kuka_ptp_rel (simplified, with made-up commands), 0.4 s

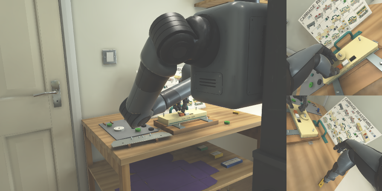R joints 48 109 -69 112 121 -31 -31, 499 -437 124, 0 0 -100, 85 53 -1, 96, tips 16 -9 123, 29 103 124, 6 103 125, -18 103 121. L joints 40 12 -65 107 5 -98 75, 477 -104 90, 2 1 -100, -100 5 -2, 22, tips 17 -28 123, 25 -68 125, 6 -65 125, -13 -40 66. Torso joints 678. Base. Camera -366 546 356, 87 -46 -18, -47 -88 -4

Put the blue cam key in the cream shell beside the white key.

R: PTP_REL {A1 0.00, A2 0.00, A3 -0.01, A4 -0.07, A5 0.15, A6 -0.02, A7 -0.16}
R: GRIP(95.0)
L: PTP_REL {A1 1.45, A2 6.97, A3 6.61, A4 -1.88, A5 6.25, A6 7.82, A7 -7.90}
L: GRIP(27.8)
L: SET_thumb({thumb_x -0.1, thumb_y 2.2, thumb_z -0.3})
L: SET_middle({middle_x 0.0, middle_y -3.9, middle_z 0.0})
